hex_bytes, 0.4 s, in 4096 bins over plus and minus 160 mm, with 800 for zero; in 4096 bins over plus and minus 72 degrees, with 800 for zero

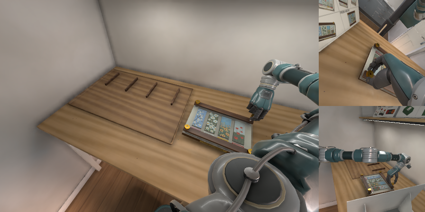R 460 477 388, 1 100 0, -50 0 -86, 18, tips 15 29 124, 24 62 125, 6 63 125, -10 43 56, -22 42 51. Base. Head -38 46. Camera 558, 0 72 69, 100 0 0

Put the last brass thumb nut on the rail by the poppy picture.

7E681F83A800800800F7E8008008007F38027FB7FD7F07F1800800800800800800800800800800800
